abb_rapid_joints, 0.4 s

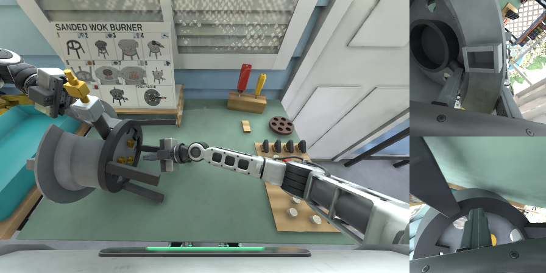R joints 39 8 -78 81 90 -21 97, 366 216 46, 6 95 -32, -88 -10 -47, 0. L joints 91 72 -99 82 152 -94 19, 386 297 245, -28 -84 -47, 34 -55 76, 44. Torso joints 419. Base. Head 0 52. Camera 115 0 497, 62 0 -79, 0 -100 0
T_ROB_R: MoveAbsJ [39.4,8.0,-78.0,80.6,90.1,-20.7,96.8], vmax, fine, tool0;
T_ROB_R: g_MoveTo 0.0;
T_ROB_L: MoveAbsJ [91.2,72.2,-99.2,82.2,152.3,-93.7,18.8], vmax, fine, tool0;
T_ROB_L: g_MoveTo 44.2;
Set_torso [418.7];
Set_base [0.0,0.0,0.0];
Set_head [0.0,52.0];

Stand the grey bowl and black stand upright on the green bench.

T_ROB_R: MoveAbsJ [42.3,4.1,-83.4,77.5,72.6,-15.2,100.6], vmax, fine, tool0;
T_ROB_L: MoveAbsJ [90.8,72.2,-99.2,82.3,153.2,-93.3,18.3], vmax, fine, tool0;
T_ROB_L: g_MoveTo 34.4;
Set_head [0.1,51.9];
